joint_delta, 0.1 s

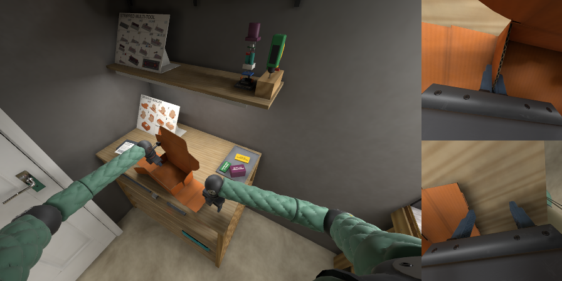R joints 26 36 -61 115 37 -93 111, 544 -93 28, 4 1 -100, -74 -67 -4, 72. L joints 46 32 -61 72 60 -65 -18, 895 217 17, 18 -21 -96, -76 -65 0, 3. Torso joints 945. Base. Camera 142 -15 852, 74 -12 -66, -16 -99 0

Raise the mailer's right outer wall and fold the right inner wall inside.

R494512504532454546512502 L496495497489499506493497 T498 B500500500
